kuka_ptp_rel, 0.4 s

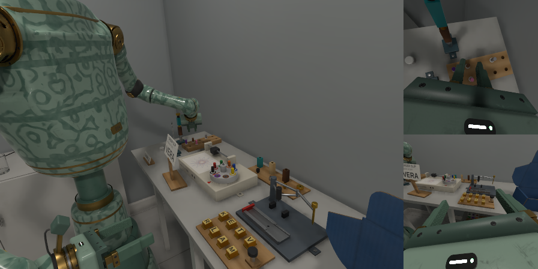R joints -28 25 6 91 147 -67 66, 298 -256 175, 65 76 -8, 75 -61 25, 110. L joints -15 45 -1 90 40 -103 -36, 230 601 106, -15 60 -79, 97 24 -1, 25. Torso joints 516. Base. Camera 543 -630 543, -19 92 -35, 98 18 -8

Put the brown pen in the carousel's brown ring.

R: PTP_REL {A1 -0.09, A2 -0.03, A3 0.02, A4 0.11, A5 -0.04, A6 0.04, A7 -0.03}
L: PTP_REL {A1 5.55, A2 -2.66, A3 -6.96, A4 -13.24, A5 -7.55, A6 11.78, A7 -2.22}
